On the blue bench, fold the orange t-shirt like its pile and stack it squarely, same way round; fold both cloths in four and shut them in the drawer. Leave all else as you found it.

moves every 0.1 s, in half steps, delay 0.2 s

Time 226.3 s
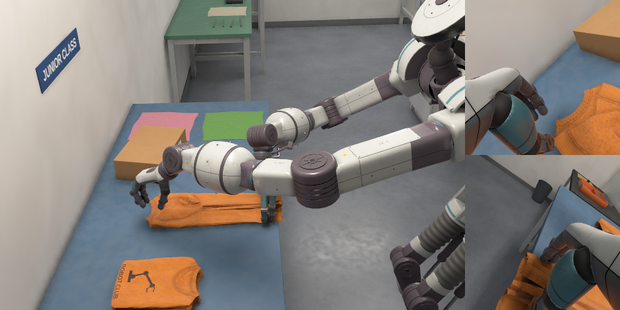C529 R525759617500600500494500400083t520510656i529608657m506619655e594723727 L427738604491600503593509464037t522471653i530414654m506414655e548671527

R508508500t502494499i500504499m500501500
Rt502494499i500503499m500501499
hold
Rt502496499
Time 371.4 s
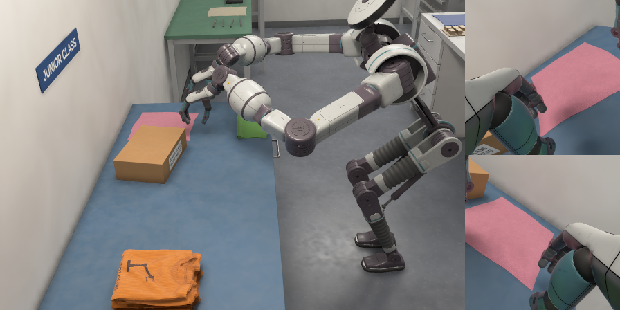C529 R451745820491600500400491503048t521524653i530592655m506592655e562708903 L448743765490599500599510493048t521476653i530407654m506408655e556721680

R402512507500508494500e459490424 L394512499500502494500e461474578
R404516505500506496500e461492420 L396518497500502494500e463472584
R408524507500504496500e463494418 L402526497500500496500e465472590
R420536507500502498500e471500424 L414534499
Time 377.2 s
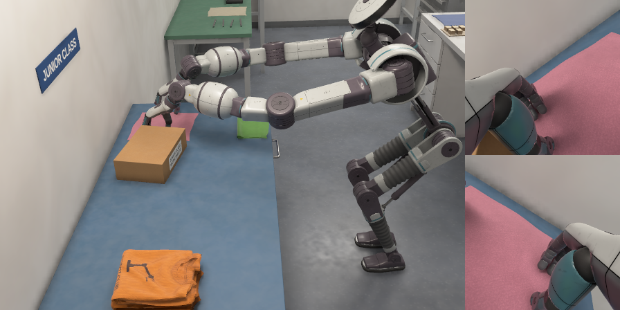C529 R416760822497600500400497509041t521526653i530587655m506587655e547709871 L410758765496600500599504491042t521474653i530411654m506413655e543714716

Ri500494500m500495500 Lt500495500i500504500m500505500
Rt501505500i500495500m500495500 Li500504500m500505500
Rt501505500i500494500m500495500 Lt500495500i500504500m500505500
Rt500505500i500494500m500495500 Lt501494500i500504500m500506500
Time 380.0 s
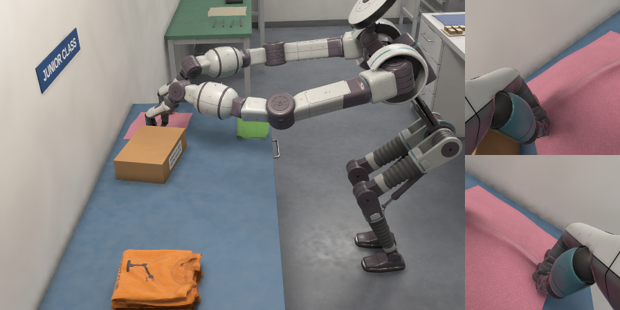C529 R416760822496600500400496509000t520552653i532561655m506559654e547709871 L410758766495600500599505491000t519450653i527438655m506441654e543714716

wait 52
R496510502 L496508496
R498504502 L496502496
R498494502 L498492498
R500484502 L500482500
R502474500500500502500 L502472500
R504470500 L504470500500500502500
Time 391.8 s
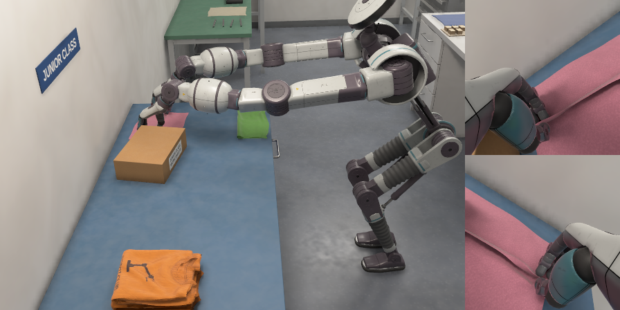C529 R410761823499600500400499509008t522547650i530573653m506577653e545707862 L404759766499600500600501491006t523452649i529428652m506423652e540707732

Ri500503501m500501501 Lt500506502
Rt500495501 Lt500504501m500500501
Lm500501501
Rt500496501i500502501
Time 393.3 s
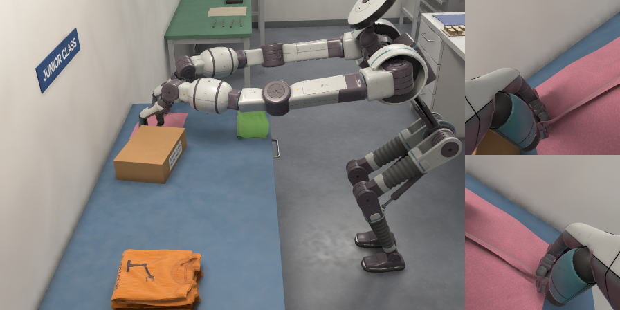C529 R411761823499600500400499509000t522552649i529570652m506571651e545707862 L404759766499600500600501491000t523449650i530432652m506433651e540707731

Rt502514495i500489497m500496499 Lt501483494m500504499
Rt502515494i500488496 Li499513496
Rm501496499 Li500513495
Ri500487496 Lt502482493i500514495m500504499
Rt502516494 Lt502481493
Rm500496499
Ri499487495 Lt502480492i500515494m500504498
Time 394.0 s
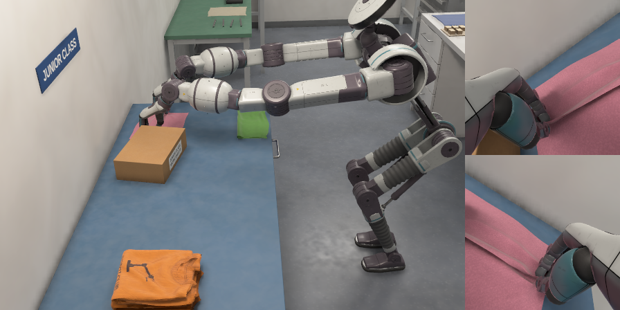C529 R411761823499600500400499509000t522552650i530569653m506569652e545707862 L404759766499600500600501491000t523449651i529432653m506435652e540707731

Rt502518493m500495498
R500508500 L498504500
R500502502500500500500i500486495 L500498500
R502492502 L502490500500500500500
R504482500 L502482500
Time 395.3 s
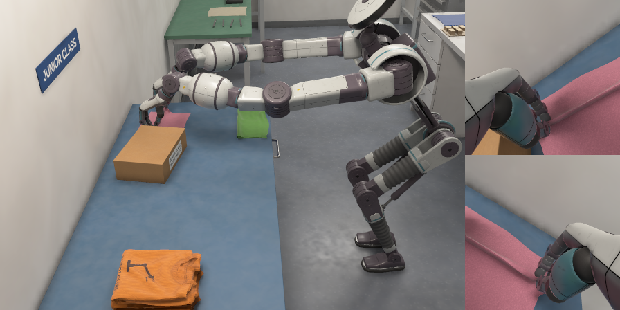C529 R412751823497600500400497509000t522553651i530568654m506567653e545703866 L405749766497600500600503491000t523449651i531432654m506436652e540705724

L500494498
R500498500
L500500502
R500500500
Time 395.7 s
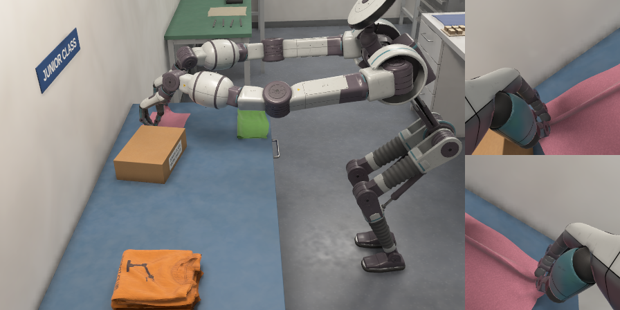C529 R412749823497600500400497509000t522553651i530568654m506567653e545703867 L405747766497600500600503491000t523449651i531432654m506436652e540704724

L500500500500500502500
hold
R500490500 L502490500
R502474500502500502500 L502476500
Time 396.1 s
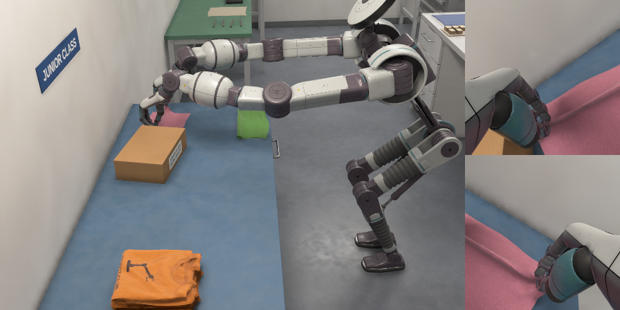C529 R412749823497600500400497509000t522553651i530568654m506567653e545703867 L405747766496600500599504491000t523449651i531432654m506436652e540705723

R508454500 L508456500500500502500
R516440500500500504500 L514440500500500504500
R522434500500500504500 L522434498500500504500
R526438500500500504500e508476536 L528436500500500504500
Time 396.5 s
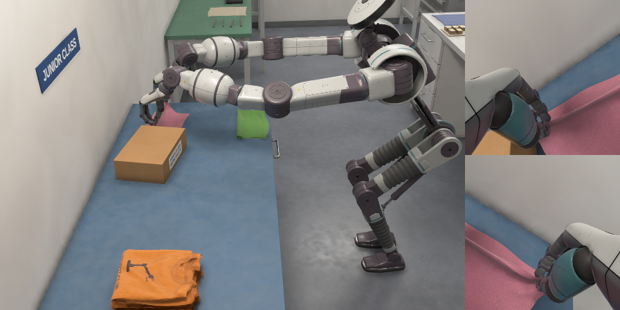C529 R413743823496600501400496509000t522553651i530568654m506567653e545701868 L406741766495600500599505491000t523449651i531432654m506436652e540704721

R532444502500500504500e512476544 L536444500500500504500
R540448500500498504500 L544450500500498504500
R548456500500498504500 L552458500502498504500e515504436
R552464500500498506500 L558466500502498506500
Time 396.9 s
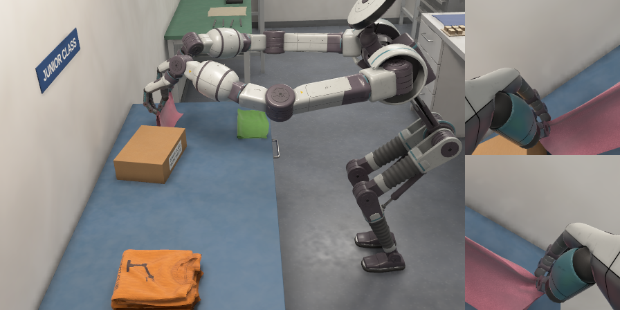C529 R420728823491600501401491508000t522553651i530568654m506567653e548695879 L414726766491600500599509491000t523449651i531432654m506436652e542703708

R558480500500498504500 L562478497
R562492499500498502500 L566490499500500502500
R564500501500498502500e526506554 L568500499500500502500
R566500499 L570502499500498502500
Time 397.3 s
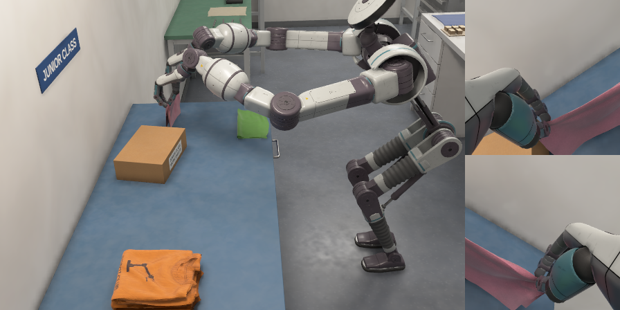C529 R430723822487599501401487507000t522553651i530568654m506567653e552696888 L425721766486599501599514493000t523449651i531432654m506436652e545705698

R566500499500500500500 L570500499e524516452
R566500497500500502500 L570500499500500500500e522510454
R564502497500498502500 L568502495500500500500e524512454
R564502493 L568504491500498500500e526514456
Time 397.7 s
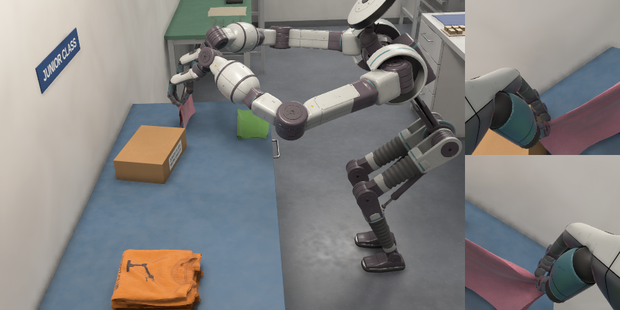C529 R445723822484599501402484507000t522553651i530568654m506567653e559698901 L441721765483599501598517493000t523449651i531432654m506436652e551710683

R562502487500498500500 L566502485502498502500e528512454
R560502478500498502500 L564500477
R556504468 L560504468500498500500
R550502460500498500500 L556504462500496500500
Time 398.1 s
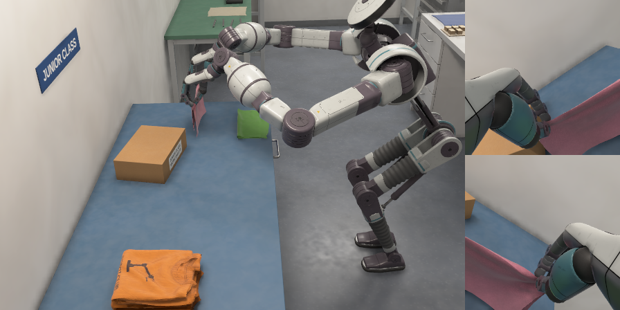C529 R458723820481598501402481505000t522553651i530568654m506567653e564699908 L455721762481598501598519495000t523449651i531432654m506436652e557713673

R546502454500496500500e496498494 L550504454
R542504450500496500500e492496488 L546502450500498500500
R536502444500498502500 L540502444500498500500
R528502440500498502500 L532504440500498500500
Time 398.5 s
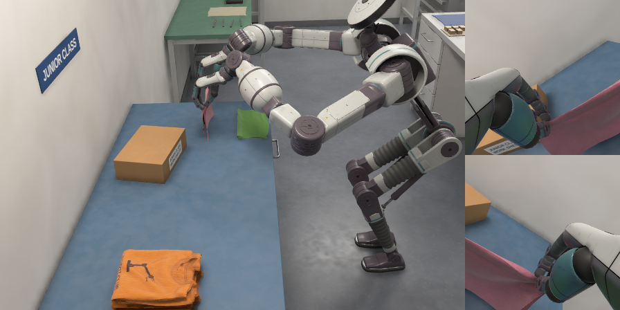C529 R468723810480598500402480503000t522553651i530568654m506567653e563700907 L466721753479598501598521497000t523449651i531432654m506436652e565715662

R519502436 L521504436500498500500
R515504434e474498456 L517502434e544494450
R515504432502500502500e472496454 L515502432500500502500e548490450
R513500432e474498452 L515502432e550492450
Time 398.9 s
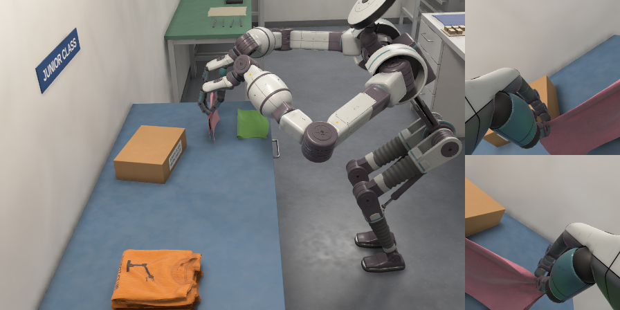C529 R473724797479598500402479502000t522553651i530568654m506567653e558701899 L471722740478598500598522498000t523449651i531432654m506436652e574715652

R513500434e474498448 L515502432
R511502434500500502500e476498450 L513500434500500502500
R511502434e478502450 L511500432
R511500432e478500446 L511502432
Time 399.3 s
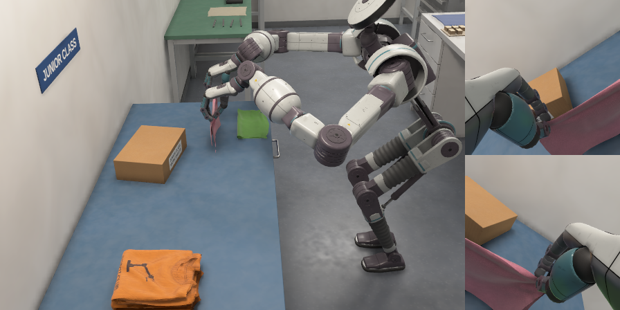C529 R476724783478597501403478502000t522553651i530568654m506567653e553700889 L474722726477597500597523498000t523449651i531432654m506436652e584713642

R511500432500500502500e478496442 L511502432
R509502432e480498444 L511502432500500502500
R509504432500500502500e482500442 L509500432
R509502432500500502500e484502442 L507502432
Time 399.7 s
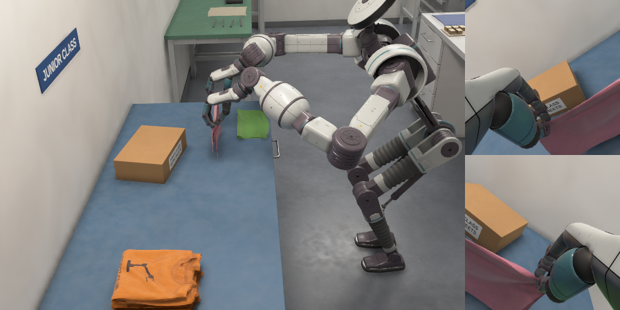C529 R478724768477597501403476502000t522553651i530568654m506567653e548700877 L476722711476597500597524498000t523449651i531432654m506436652e595711633

R507502432e484498440 L507502432500500502500
R505504432500500502500e486498440 L505502432
R505502436e488496442 L505502436
R504500444 L504500444502500502500
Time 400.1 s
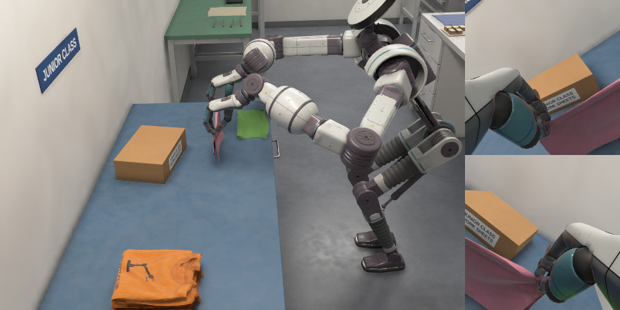C529 R479725756476597501403476502000t522553651i530568654m506567653e545700867 L478723699475597500597525498000t523449651i531432654m506436652e602709629

R504500458500500502500 L504502458
R502500472 L502500470
R502500484 L500502484
L500500494
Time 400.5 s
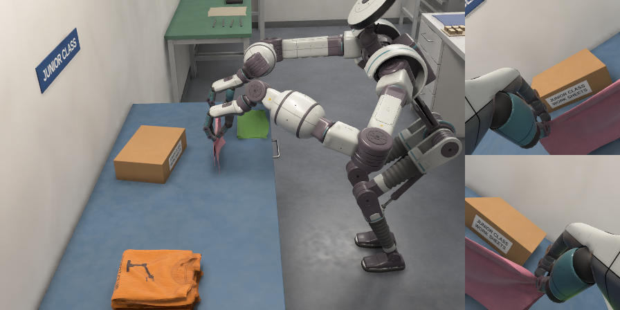C529 R480725745475597501403475502000t522553651i530568654m506567653e543699856 L478723688474597501596526498000t523449651i531432654m506436652e610707624

hold
hold
hold
hold
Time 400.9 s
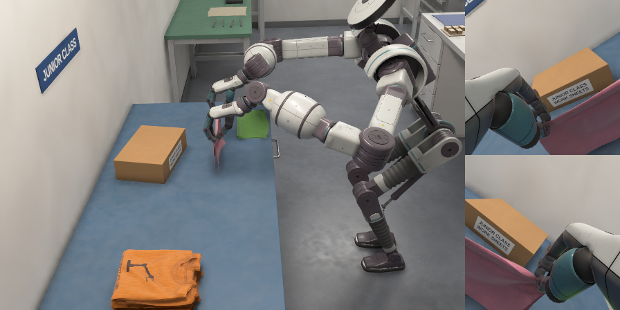C529 R480725744475597501403475502000t522553651i530568654m506567653e542699855 L478723687474597501597526498000t523449651i531432654m506436652e611707624

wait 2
R494498500 L492498498
R486494498500502500500 L482494498498502500500
R478488496500504500500 L470492496498504500500
R472486494500504500500 L460490494500504500500
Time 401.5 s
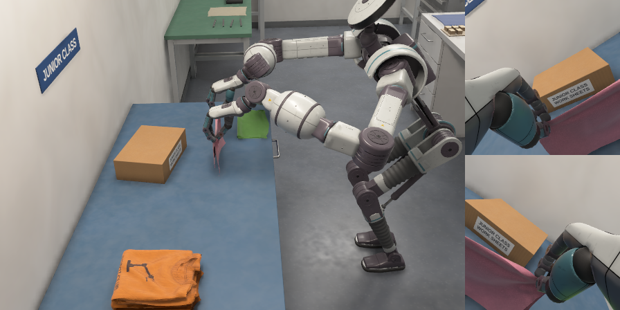C529 R478724743475597501403475503000t522553651i530568654m506567653e542699854 L477722686474597500596526497000t523449651i531432654m506436652e610707624

R470486492500506500500e498486482 L456490492502506500500
R470488490e498486480 L458490492500506500500
R470490490500506502500e498488478 L458494492500504502500
R470494490500506502500e498492476 L458496490500504502500
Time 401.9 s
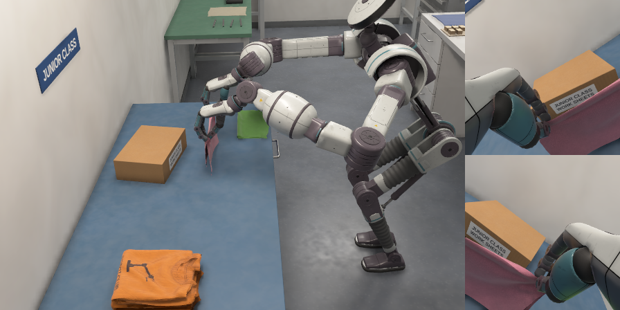C529 R473722742475597502403475506000t522553651i530568654m506567653e542697851 L469721685475597502596526494000t523449651i531432654m506436652e605708627

R470496488500506502500e498492474 L458498488500506502500
R470498484500506500500 L458498486500506500500
R472498482500506500500 L460500486500506500500
R474498480498506502500 L460500482498506502500
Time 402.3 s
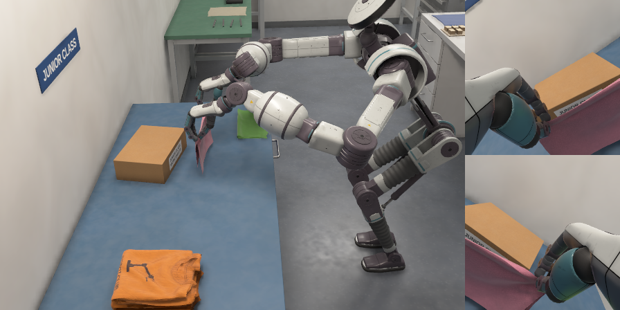C529 R466720740475597503404475510000t522553651i530568654m506567653e541695844 L459720683475597503596526489000t523449651i531432654m506436652e597709632

R476500478498506502500 L462500480500506502500
R476500478500506502500 L462500478500506502500
R474500476500506502500 L462502478500506502500e476496514
R472500478500506500500 L462502480500506500500e474494516
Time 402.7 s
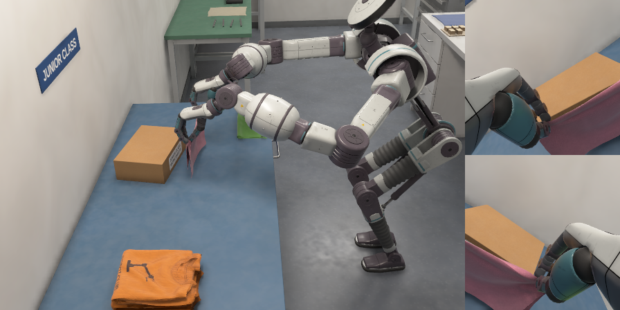C529 R461720736475597503404475514000t522553651i530568654m506567653e541694838 L452720680475597504596526485000t523449651i531432654m506436652e593710634

R470500482500506500500e502486462 L460502482500506500500
R470498486500506502500e502472468 L460502488
R466500492500504502500e502464476 L458504490498504502500
R464500498500502502500e502460484 L458502498
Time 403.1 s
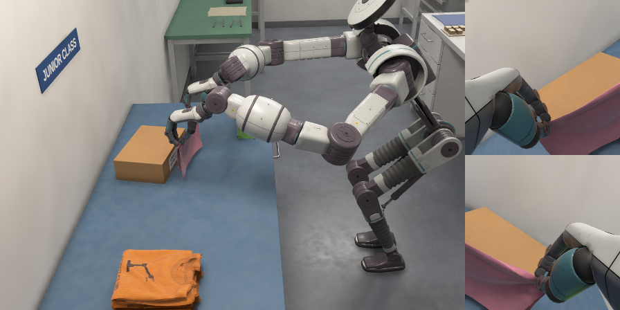C529 R455720732476597505405475518000t522553651i530568654m506567653e541693829 L443720676475597505595526481000t523449651i531432654m506436652e587709638

R464502504e502464490 L462504504
R466502508e502480496 L468504508
R476500508e500494498 L476502508
R484502506 L486502504
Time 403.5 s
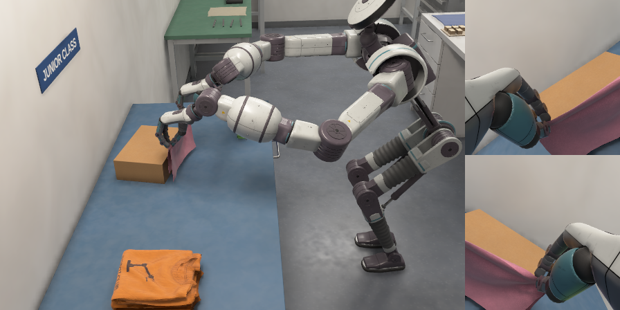C529 R447721731475597506405474520000t522553651i530568654m506567653e542685825 L435721676475597505594526479000t523449651i531432654m506437652e580709644

R492500502 L492500502
hold
hold
hold
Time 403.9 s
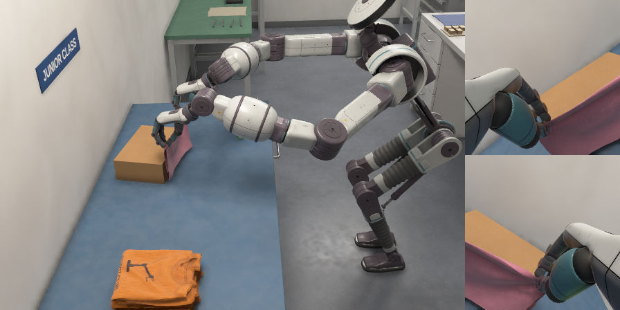C529 R444721733475597506405474520000t522553651i530568654m506567653e542684824 L432721677474597505594526479000t523449651i531432654m506437652e577709647

hold
hold
hold
hold
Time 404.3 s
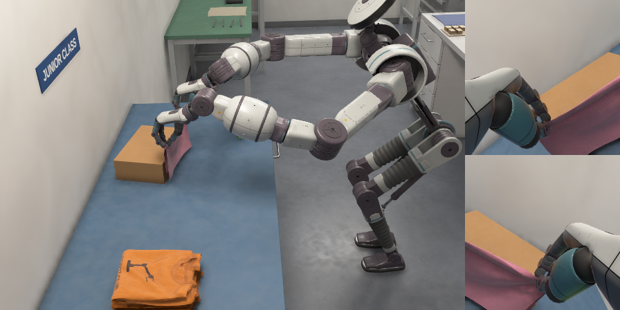C529 R444721733475597505405474520000t522553651i530568654m506567653e542684825 L432721677474597505594526479000t523449651i531432654m506437652e577709647

hold
hold
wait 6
R518514498500500504500 L518510496502500504500
R536526494502500508500 L538520492502500510500
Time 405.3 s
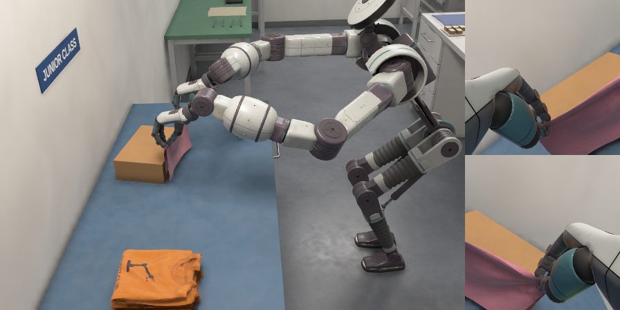C529 R444721733475597505405474520000t522553651i530568654m506567653e542684825 L432721677474597505594526479000t523449651i531432654m506437652e577709647

R550530490502500512500 L550522488502500512500
R552522488502502512500e498508516 L552520490504500512500
R552526490502500512500 L552516490504500512500
R548526492504500510500 L548516490504500510500
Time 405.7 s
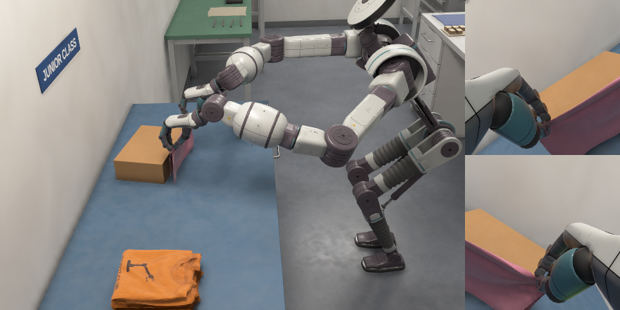C529 R453726731467594506408467520000t522553651i530568654m506567653e541688829 L441725675467594506592534480000t523449651i531432654m506436652e589713638

R540526494504500510500 L540512492504500510500
R530520494502502510500 L532510496502502510500
R516512496 L518504496
L506502498
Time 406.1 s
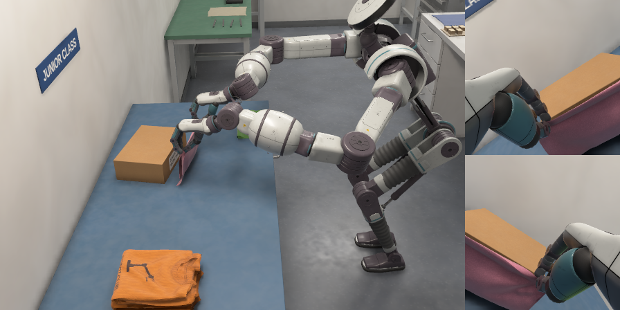C529 R461731729459591508411459519000t522553651i530568654m506567653e541691831 L449728673459591508589542481000t523449651i531432654m506436652e601715631

R500500500 L500500500502500500500
hold
L500500500
hold
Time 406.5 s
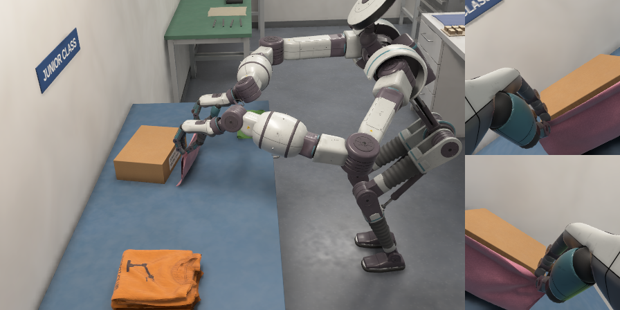C529 R462731729459591508411458519000t522553651i530568654m506567653e541691831 L450728673458591509589542481000t523449651i531432654m506436652e602715630

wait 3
R494500502 L494500502
R486500502 L486500504
R478502504e500494498 L478500504e480498512
R472504506 L472500504e476496514
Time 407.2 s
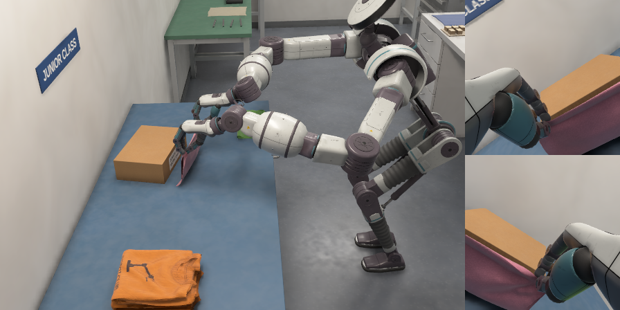C529 R462731729459591508411458519000t522553651i530568654m506567653e541691830 L450728673459591509589542481000t523449651i531432654m506436652e602715630

R470502506 L470498506
R472502506 L472500506
R470502506 L470500504
R470502506 L470498506
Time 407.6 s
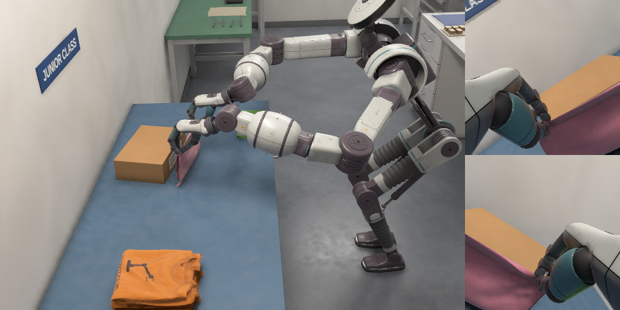C529 R456732730459591509411458519000t522553651i530568654m506567653e541690829 L443728675459591509589542481000t523449651i531432654m506436652e595716634

R470504506 L470500506
R472504506 L472500506
R472506506 L472502506
R472506506e500498494 L472500506
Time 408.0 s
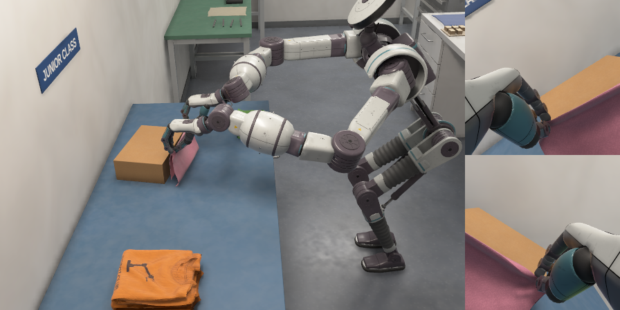C529 R450732731459591509411459520000t522553651i530568654m506567653e541691829 L438728676459591509589542481000t523449651i531432654m506436652e591716637

R476508504 L474504506
R480508504 L480506502
R486510502 L486504502
R490508502 L490502500
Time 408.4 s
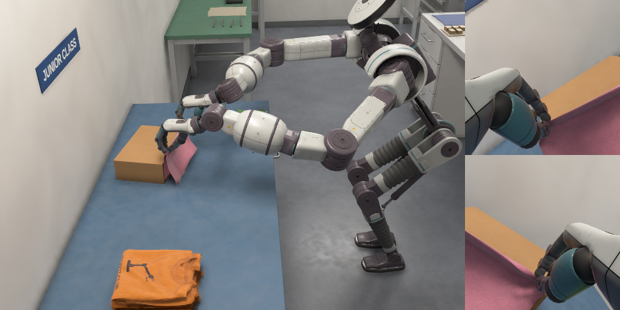C529 R444734733459591509411459519000t522553651i530568654m506567653e541691827 L432728677459591509589542481000t523449651i531432654m506436652e585717642

hold
hold
hold
hold
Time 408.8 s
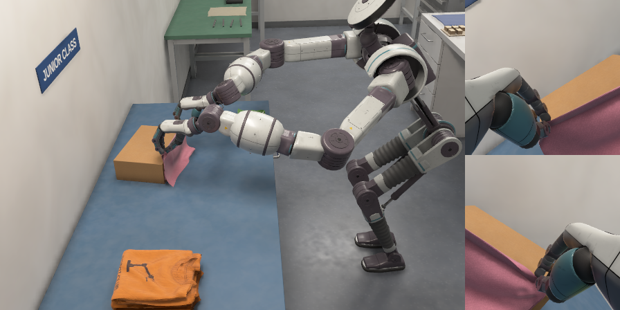C529 R442735733459591508411458519000t522553651i530568654m506567653e542693827 L430729677459591509589542481000t523449651i531432654m506436652e584717643

hold
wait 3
R500490500 L500494500
R502478498500500498500 L502486498500500498500
R504462496500500496500 L504476496498500496500
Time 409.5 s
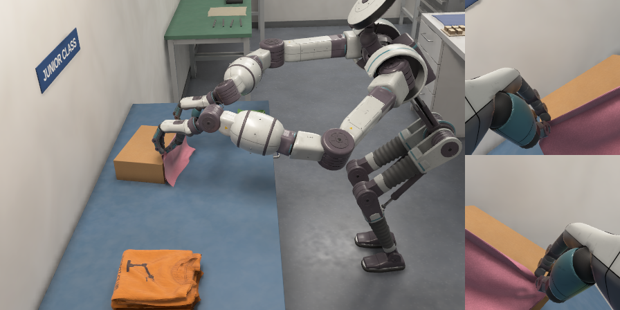C529 R442735733459591508411458519000t522553651i530568654m506567653e542693827 L430729677459591509589542481000t523449651i531432654m506436652e584717643

R508454496500500496500e502470502 L508472496498500496500
R516452498500498494500 L516472500498500494500
R520454502500498492500 L524472502498498492500
R528466508498496492500 L534478508500496492500
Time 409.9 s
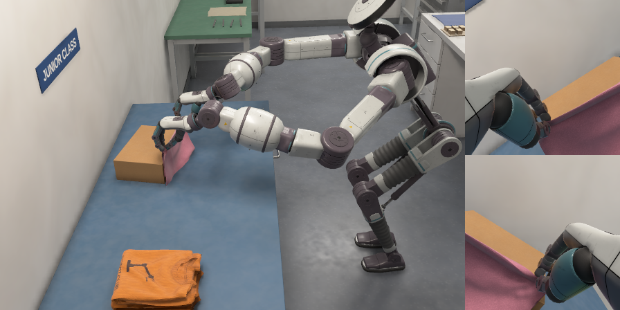C529 R443727732461592508410460519000t522553651i530568654m506567653e542687827 L431724676461592508590540481000t523449651i531432654m506436652e583714643

R532478514498494492500 L542488510500494492500e524486478
R532488518500492494500 L546496514498492494500e530488474
R532492518500494494500 L548494516498494494500
R534496518498494494500e498494538 L548498516500494494500
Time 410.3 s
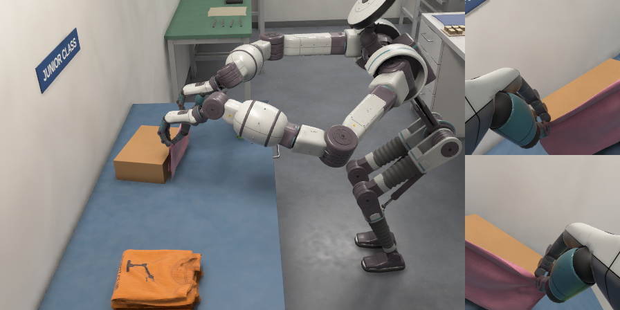C529 R449721734466594506408465517000t522553651i530568654m506567653e541685831 L438721678465594506592535483000t523449651i531432654m506436652e586712640

R534496516498494494500 L548498512500494494500
R534498516500494494500 L550500514500494494500
R536502514500494496500 L550498512500494496500
R536502514500494498500 L550500514500494498500
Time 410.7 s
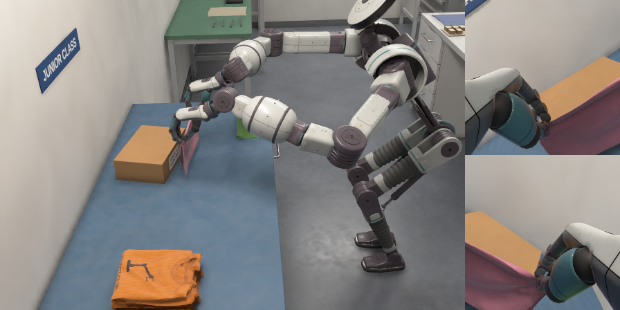C529 R456720737468595504406468513000t522553651i530568654m506567653e541684840 L448720681468595504594532487000t523449651i531432654m506436652e592711635

R538500514500494498500e502496536 L550502512500494498500
R538500514500494498500 L550502514500496498500
R538500514500494498500 L550500512500494498500
R538502512500494498500 L550502512500494498500
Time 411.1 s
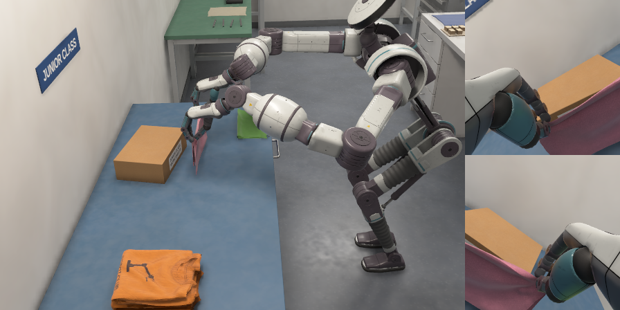C529 R464720740470595502405470508000t521553651i530568654m506567653e541685847 L459720683469595502595531492000t523449651i531432654m506436652e599710630

R540502510500494498500 L548504510500494498500
R542502510502494498500 L550504508500496498500
R544504508502496498500e502496522 L550506508502496498500e540484480
R546506504500498500500e502496516 L550506506502498500500
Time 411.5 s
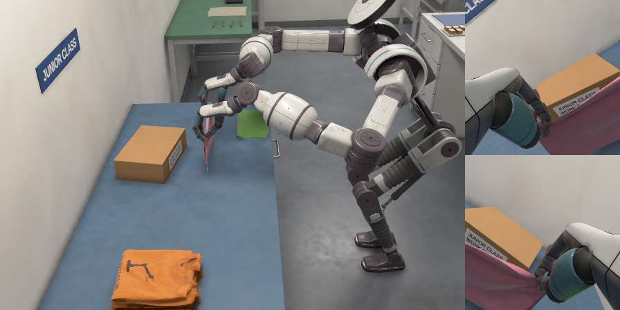C529 R472720742470595501405470504000t521553651i530568654m506567653e542685853 L470721685469595501595531496000t523449651i531432654m506436652e606709626

R546510504500500502500e502500514 L550508504500500502500
R548516502500500502500 L550514502500500502500
R548518500500500504500 L550514500500500504500
R548522500502500506500 L548516498500500506500
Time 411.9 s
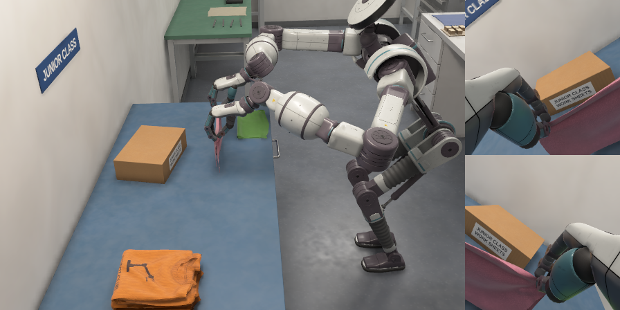C529 R482722744469595500405469502000t521553651i530568654m506567653e543685857 L480722686469595500595531498000t523449651i531432654m506436652e615706622

R548524500502500506500e500508502 L548516498500500506500
R548526500502500506500e500508500 L548516500500500508500
R546524500500500508500e500510498 L546516500502500508500
R542524500500500508500e500512496 L542514500502500506500
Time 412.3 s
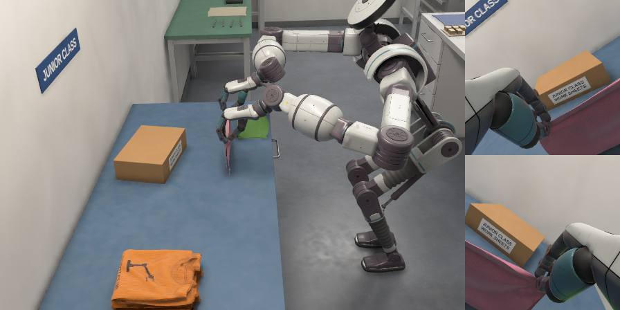C529 R493726743465594500407465502000t521553651i530568654m506567653e543688859 L492726686464593500593536498000t523449651i531432654m506436652e630701617

R534520500500500508500e500510494 L536510500500500506500
R526514500 L528506500500500506500
R520512500502500502500 L520506500
R510506500 L510504498
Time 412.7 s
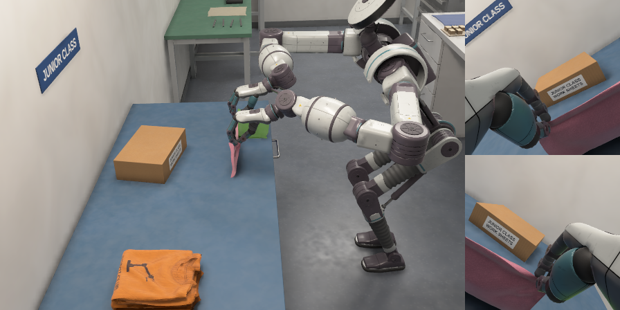C529 R500730743459591500409459502000t521553651i530568654m506567653e543690859 L499728686459591500591541498000t523449651i531432654m506436652e637697615

L502500500500502500500
L500500500
hold
hold
